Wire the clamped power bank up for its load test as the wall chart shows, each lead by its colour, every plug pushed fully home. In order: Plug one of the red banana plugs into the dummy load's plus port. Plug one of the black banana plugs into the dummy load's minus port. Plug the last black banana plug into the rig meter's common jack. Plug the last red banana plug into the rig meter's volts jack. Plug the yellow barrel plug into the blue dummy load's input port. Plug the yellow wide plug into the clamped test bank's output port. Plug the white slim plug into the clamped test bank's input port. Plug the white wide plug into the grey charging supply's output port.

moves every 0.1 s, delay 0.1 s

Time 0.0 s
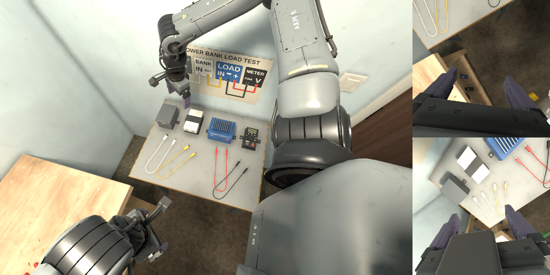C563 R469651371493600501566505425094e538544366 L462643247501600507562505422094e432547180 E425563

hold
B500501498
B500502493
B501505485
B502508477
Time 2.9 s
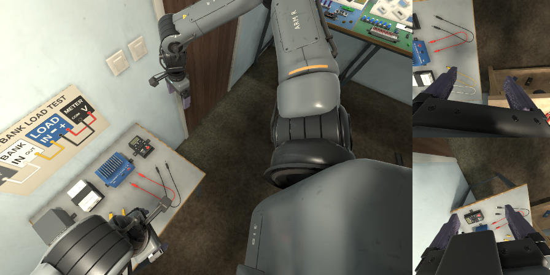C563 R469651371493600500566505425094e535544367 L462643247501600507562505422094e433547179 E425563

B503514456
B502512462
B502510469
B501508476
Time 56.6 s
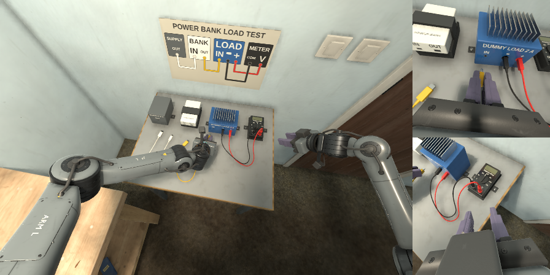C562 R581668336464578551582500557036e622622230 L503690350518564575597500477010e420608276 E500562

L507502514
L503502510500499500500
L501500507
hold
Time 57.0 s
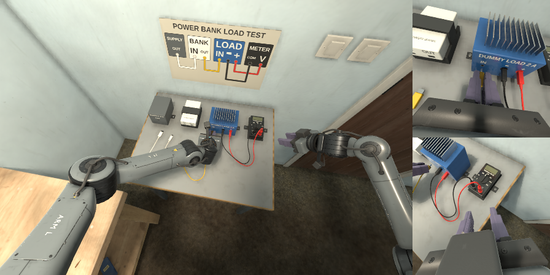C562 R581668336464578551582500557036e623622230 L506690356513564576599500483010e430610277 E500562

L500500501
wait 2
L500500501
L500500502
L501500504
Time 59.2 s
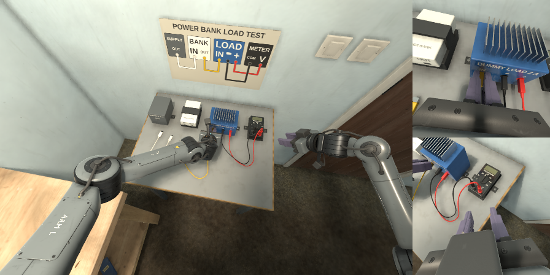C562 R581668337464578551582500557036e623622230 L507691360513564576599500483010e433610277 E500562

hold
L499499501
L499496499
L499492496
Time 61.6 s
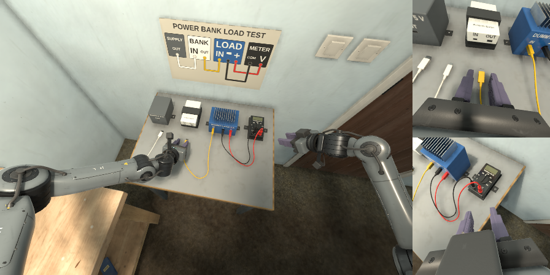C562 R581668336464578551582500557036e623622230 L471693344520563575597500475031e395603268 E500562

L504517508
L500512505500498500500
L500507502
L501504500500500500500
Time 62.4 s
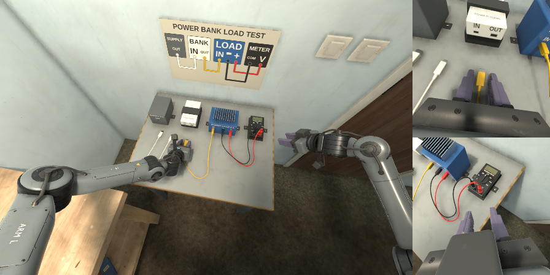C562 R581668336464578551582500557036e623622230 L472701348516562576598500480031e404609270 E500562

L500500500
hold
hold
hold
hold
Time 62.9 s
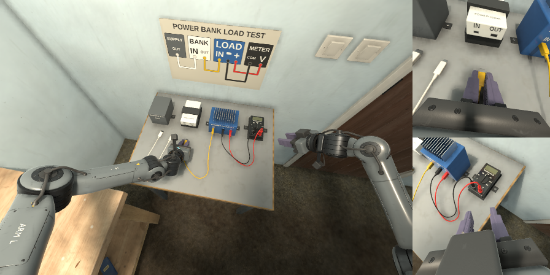C562 R581668336464578551582501557036e623622230 L473701348516562576598500480015e404609270 E500562

hold
L500494500
L502488501
L505482506
L508479511500499500500
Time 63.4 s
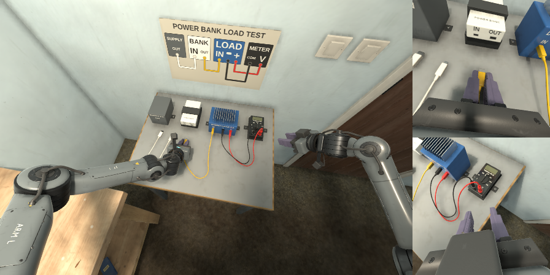C562 R581668336464578551582501558036e623622230 L473698348516562577598500480015e403607270 E500562

L510482518500498500500
L512487522499498500500
L510493521
L506498518500499500500
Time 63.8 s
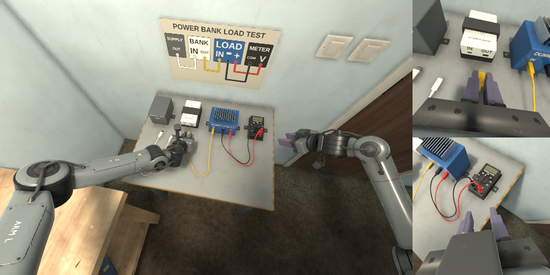C562 R581668336464578551582500557036e623622230 L477691355514563577598500482015e406605272 E500562

L503501512
L502501506
L500501503
hold
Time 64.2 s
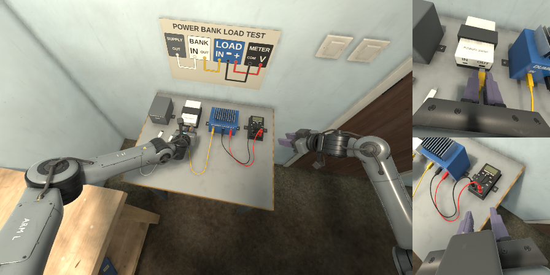C562 R581668336464578551582500557036e622622230 L479690361514563577599500483015e410606274 E500562

hold
hold
L501500501
L501500502
L501499504
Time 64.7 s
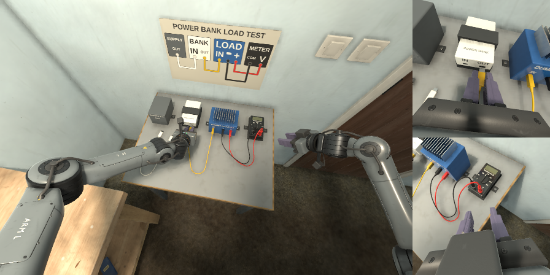C562 R581668336464578551582501557036e623622230 L479691361513563577599500483015e411606274 E500562

L501499506
L501499508
L501499510
L502498512
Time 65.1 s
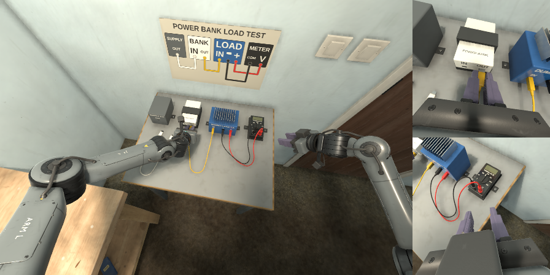C562 R581668336464578551582501557036e623622230 L479691363513563576598500483015e412606275 E500562

L503498512
L502498511501500500500
L502498508
L501498505
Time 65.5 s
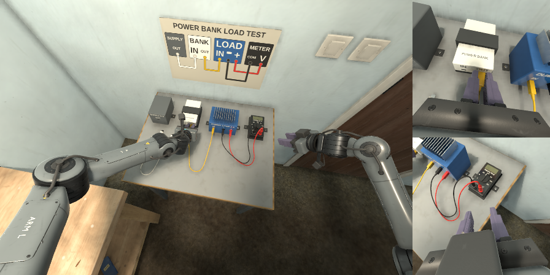C562 R581668336464578551582501557036e623622230 L480691365513564576598500483015e414606275 E500562

L500499502
L500500499
L500500497
hold
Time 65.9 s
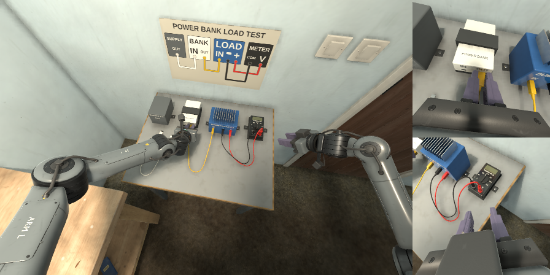C562 R581668336464578551582501557036e622622230 L479691364513563577599500483015e413606275 E500562

hold
hold
L500500499500500500514
L500499501500500500511
hold
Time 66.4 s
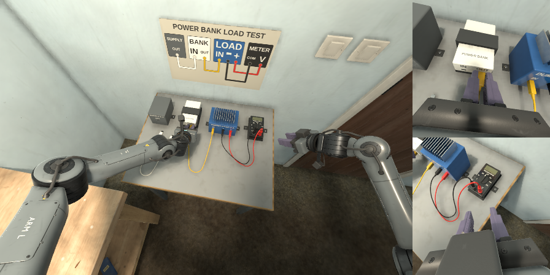C562 R581668336464578551582500557036e623622230 L479691364513562577599500483015e413607275 E500562

hold
L500495499
L499491495
L495486491500501500500
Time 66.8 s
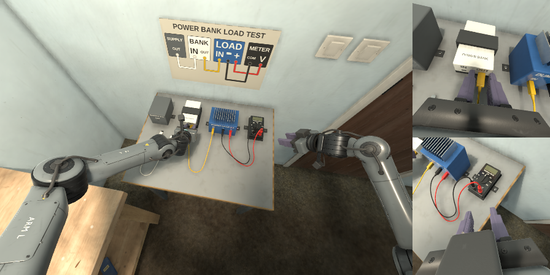C562 R581668336464578551582500557036e622622230 L479690364513563577599500483026e413606275 E500562

L490483487500502500510
L480484484500504500500
L469489482500506500500
L460496480500508500500
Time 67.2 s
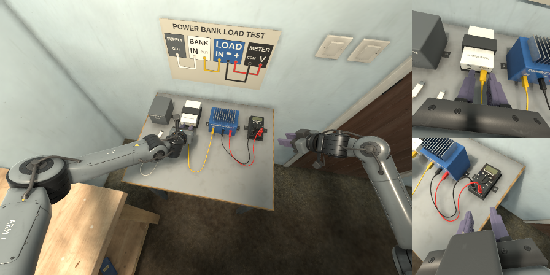C562 R581668336464578551582501558036e622622230 L475683359516562577598500480033e403601273 E500562

L457503480500510500500
L459510482500509500500
L464514484500507500500
L474514487500505500500
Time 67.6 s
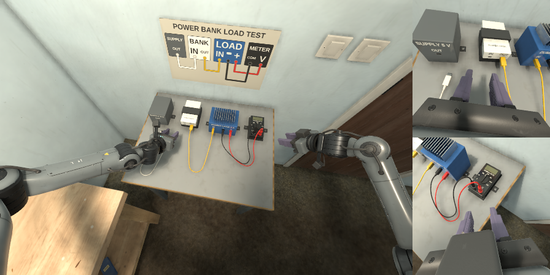C562 R581668336464578551582501558036e623622230 L457684350525562574594501467036e386596264 E500562

L483511492500503500500e492497494
L492505497e497498498
hold
hold
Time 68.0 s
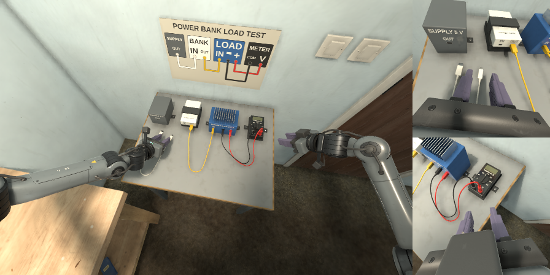C562 R581668336464578551582501557036e623622230 L449688347529562573593501462036e381595260 E500562

hold
L502505504500500500492
L505511508
L508516512500499499500
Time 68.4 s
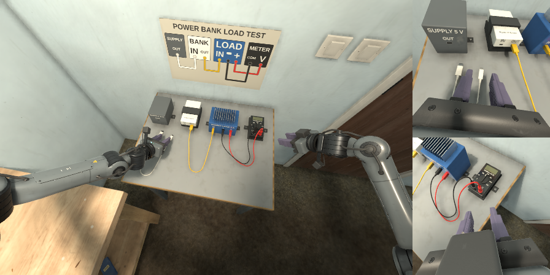C562 R581668336464578551582501557036e623622230 L449690348529563572593501462036e382596260 E500562

L509520515
L507520512500499500500
L504517508
L502513504
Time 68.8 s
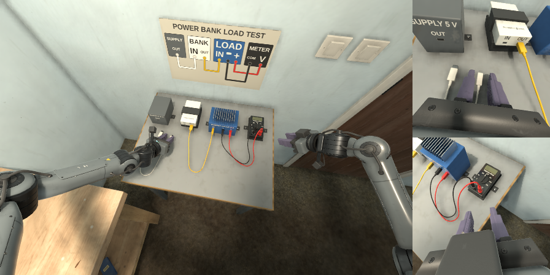C562 R581668336464578551582500557036e622622230 L452698353529562573593500464028e389602264 E500562

L500508503
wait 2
L500500500500500500472
L500500500
hold
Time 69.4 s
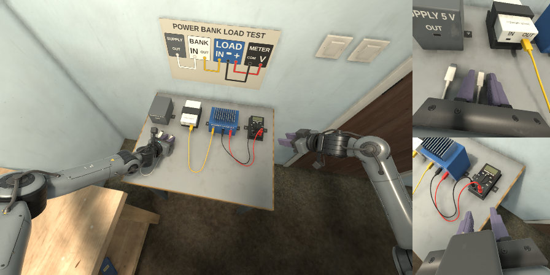C562 R581668336464578551582501557036e623622230 L453701354528562573593500464028e393605265 E500562

hold
hold
hold
hold
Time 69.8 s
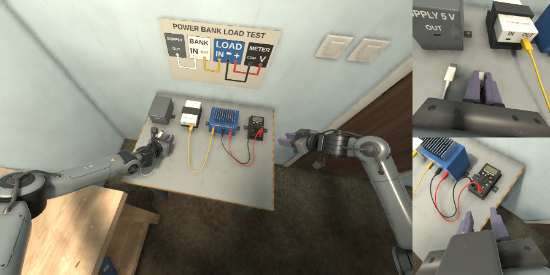C562 R581668336464578551582501557036e623622230 L453701354528562573593500464012e393605265 E500562

hold
L501496500
L504491499500499500500
L509485500500497500500
L515482501500495500500
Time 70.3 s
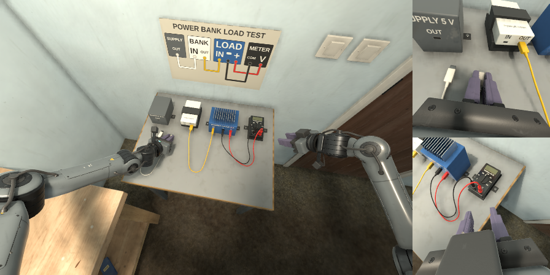C562 R581668336464578551582501558036e623622230 L454698354527562573594500465012e392604265 E500562

L523482505500493500500
L528484508500490500500
L527489511500490500500
L523495513500492500500e525504513
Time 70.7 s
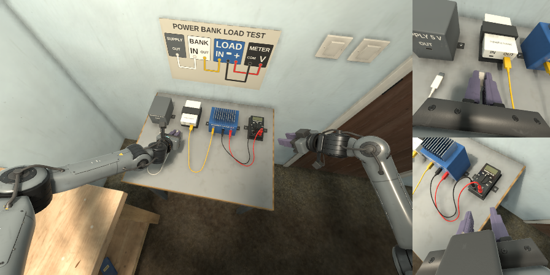C562 R581668336464578551582500557036e623622230 L464691357519562576597500476012e395603268 E500562

L514499513500495501500
L507500512
L502501508500499500500
L501501505
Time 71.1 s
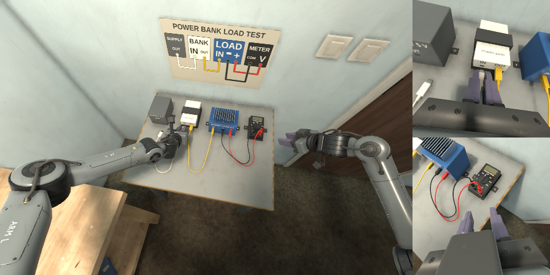C562 R581668336464578551582500557036e623622230 L469690362513562577598500483012e404604272 E500562

hold
hold
hold
L500500502
L500500503
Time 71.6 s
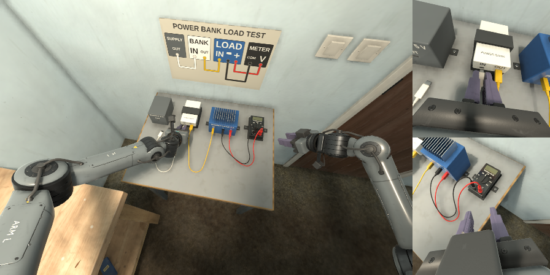C562 R581668336464578551582501557036e623622230 L470690363513562577599500483012e405605272 E500562

L501500504
L501500505
L501500507
L501499509
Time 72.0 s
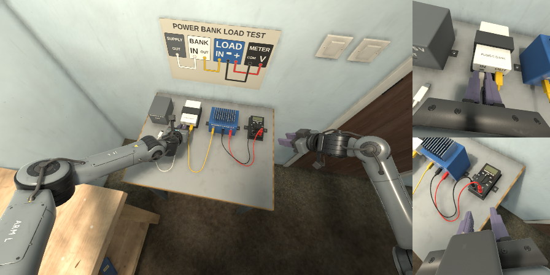C562 R581668336464578551582501557036e623622230 L470690364513562577599500483012e406605273 E500562

L502498511
L502498512
hold
hold
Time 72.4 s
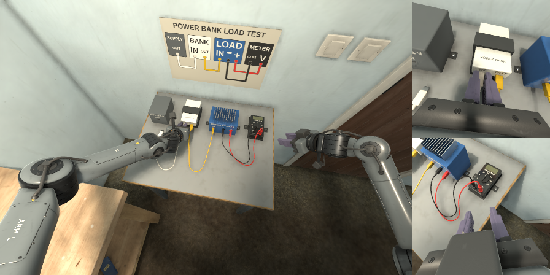C562 R581668336464578551582501557036e623622230 L470690366513563576599500483012e408605274 E500562

L501498505
L500499502
L500500499
L499501498
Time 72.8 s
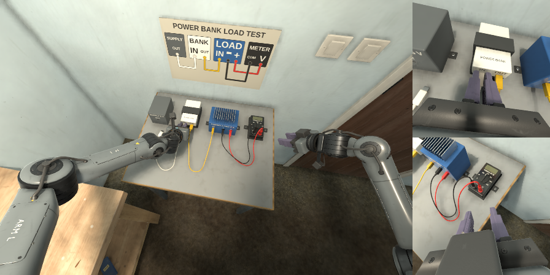C562 R581668336464578551582501557036e623622230 L470690366513563577599500483012e408605273 E500562

L500501497
hold
hold
L500500499499501500514
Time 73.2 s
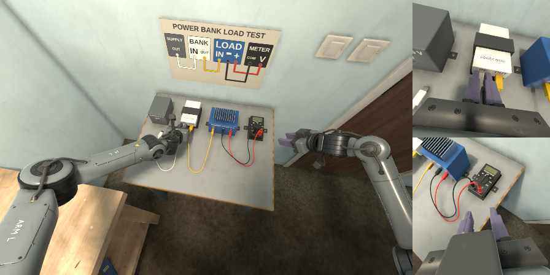C562 R581668337464578551582500557036e623622230 L470690366513562577599500483012e407605273 E500562

L500500501499501500511
L500500501500500500500
L500499501
L500495499
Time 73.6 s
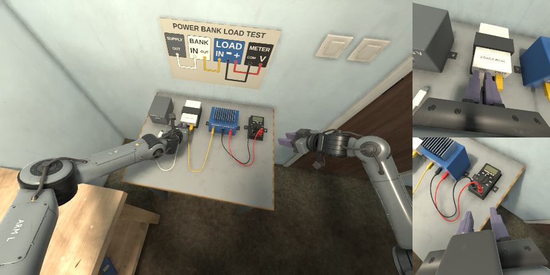C562 R581668336464578551582500557036e623622230 L470690366514562577598500483017e407605273 E500562

L498490496
L494485491500501500500
L488482487500502500513
L476485486500504500500
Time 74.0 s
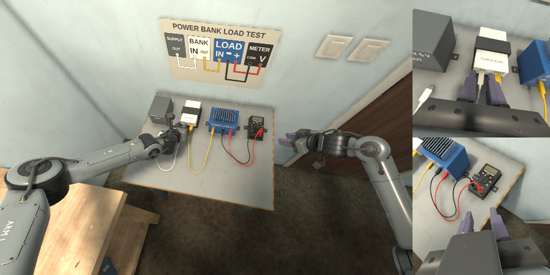C562 R581668336464578551582501558036e622622230 L468685363514562577598500482023e403603273 E500562

L464490486500507500500
L455497486500509500500
L452502487500509500500
L454510487500508500500
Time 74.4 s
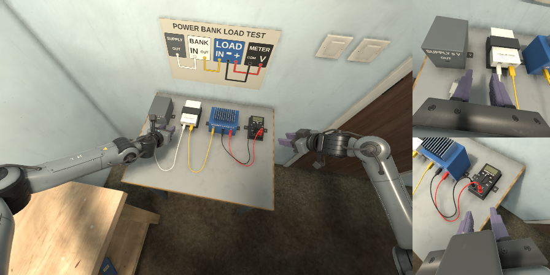C562 R581668336464578551582501558036e623622230 L452682357522562575596500472036e388597266 E500562

L459514488501507499500
L469515491500505499500
L480510495500503500500
L491505498e498498499
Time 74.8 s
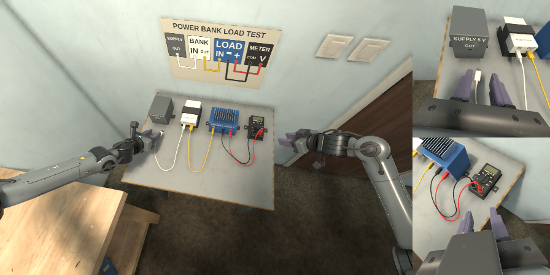C562 R581668336464578551582501558036e623622230 L436687353529562573593500463036e378595257 E500562

L497502499500501500500
hold
hold
L502505504500499500495
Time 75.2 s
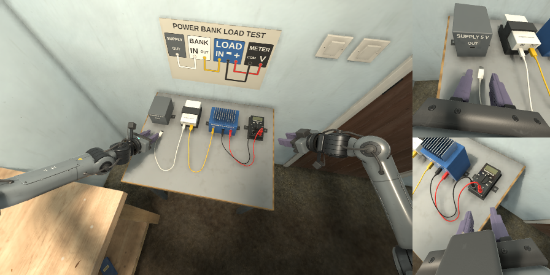C562 R581668336464578551582501557036e623622230 L435688352530562573592500462036e378595257 E500562

L505510508
L508516512500499500500
L509520515500498500500
L507520512
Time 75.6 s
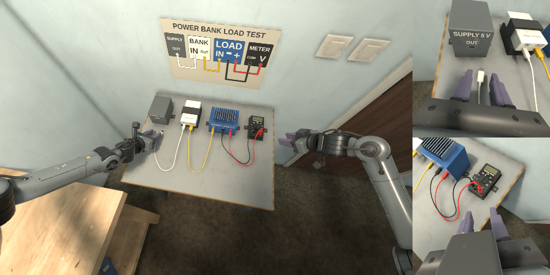C562 R581668336464578551582500557036e623622230 L437693356529562573593500463032e382598260 E500562

L504517508
L501512505
L501508502
L501503501
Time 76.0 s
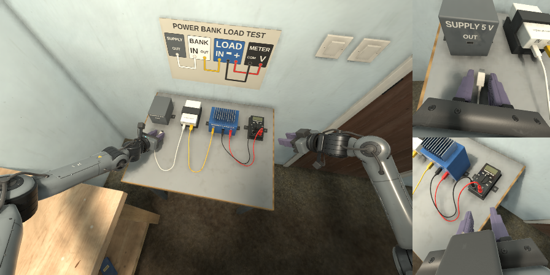C562 R581668336464578551582500557036e623622230 L438700360528562573593500464031e389604263 E500562

hold
hold
L500500500500500500469
hold
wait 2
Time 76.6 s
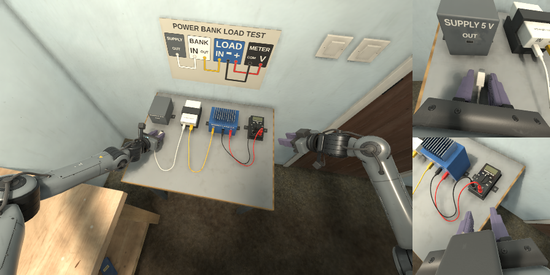C562 R581668336464578551582501557036e623622230 L439700360528562573593500464031e389604263 E500562

hold
hold
hold
hold
L499495500500499500500
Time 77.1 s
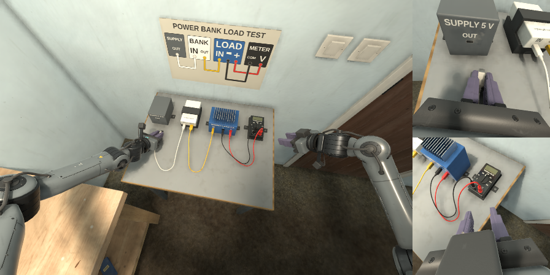C562 R581668336464578551582501557036e623622230 L439700360528562573593500464015e389604263 E500562

L498489501500498500500
L494482503500495500500
L492479505500492500500
L491481509500490500500
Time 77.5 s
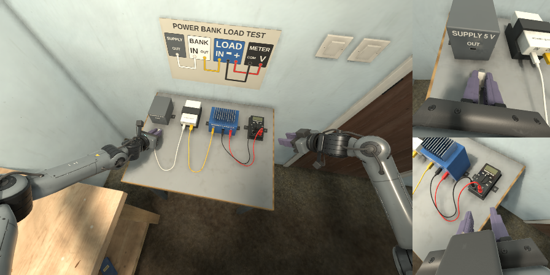C562 R581667336464578551582501558036e623622230 L437695361524562575595500469015e387602262 E500562

L492486513500489500500
L496494514500492500500
L500499514500496500500
L500502510500498500500
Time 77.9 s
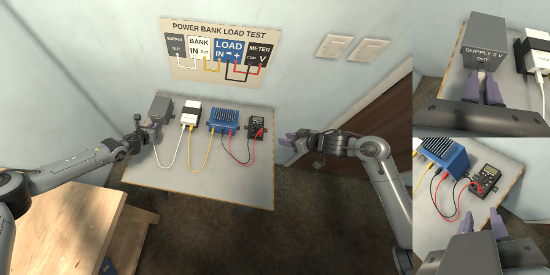C562 R581668336464578551582500557036e623622230 L434690366514561578598500482015e387600263 E500562

L501501507
hold
hold
hold
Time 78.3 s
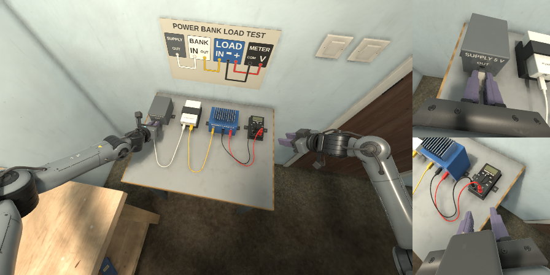C562 R581668336464578551582500557036e623622230 L435690369514561578599500483015e390601265 E500562

L500500501
L500500503
L501500505
L501500506
L501500507
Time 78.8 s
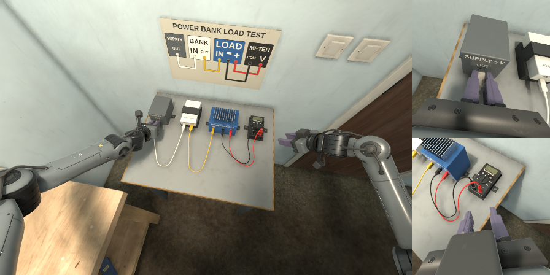C562 R581668336464578551582501557036e623622230 L435690370514562578599500483015e390601265 E500562

L501499510
L502498511
L502498512
L502498511
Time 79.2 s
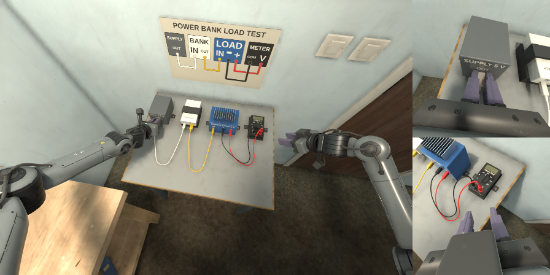C562 R581668336464578551582501557036e623622230 L435690372514562577599500483015e392601267 E500562

L501498508
L501498505
L500499502
L500500499
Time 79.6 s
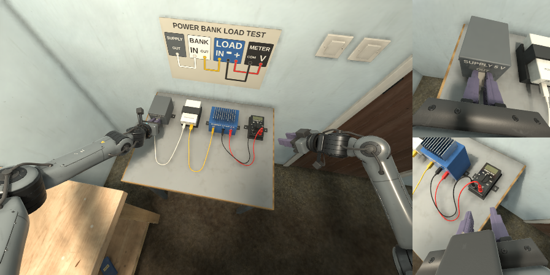C562 R581668336464578551582501557036e623622230 L435690372513562577599500483015e393601267 E500562

L500501497501500500500
hold
hold
hold
L500500499500500500514
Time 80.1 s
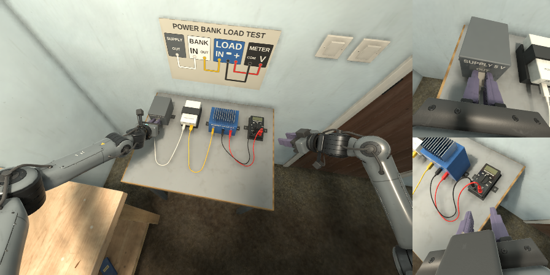C562 R581667337464578551582500557036e623622230 L435690372513561578599500483015e392602266 E500562

L500500501500500500511
hold
L500499501
L500495499
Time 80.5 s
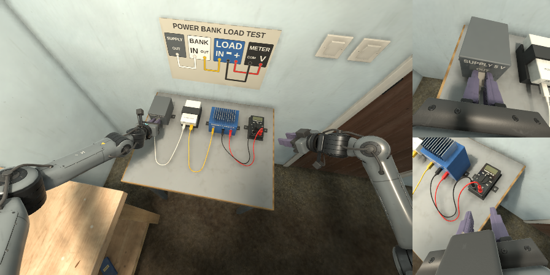C562 R581668336464578551582500557036e623622230 L435690372513561578599500483019e393602267 E500562

L499490495e492490499
L496483488
L494477482499500500510
L490475473
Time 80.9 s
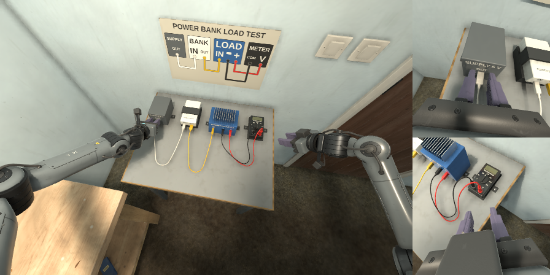C562 R581668336464578551582501558036e623622230 L434685369513561578599500483026e389598265 E500562

L487473467
L484474461499501500500
L482474458498501501500
L482475458
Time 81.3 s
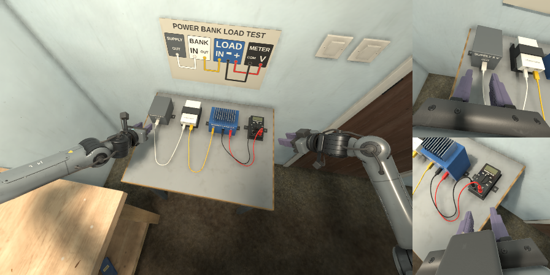C562 R581668336464578551582501558036e623622230 L428673353513563577599500483036e374590255 E500562

L484477462499500500500
L488484471
L492489482499500500500
L496495492
